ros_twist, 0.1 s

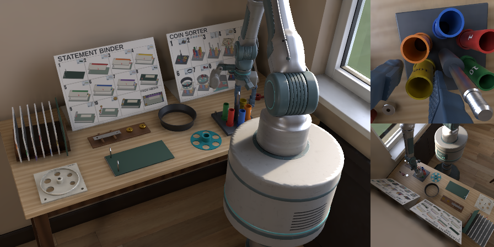R 484 -110 68, 0 0 -100, 37 93 0, 42. Base. Camera -826 689 1076, 74 -32 -59, -37 -93 3

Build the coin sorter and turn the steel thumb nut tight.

twist: {linear: {x: 0.003, y: 0.003, z: -0.001}, angular: {x: 0.00, y: 0.00, z: 0.00}}
gripper: {position: 0.046}
cmd_vel: {linear: {x: 0.000, y: 0.000}, angular: {z: 0.00}}
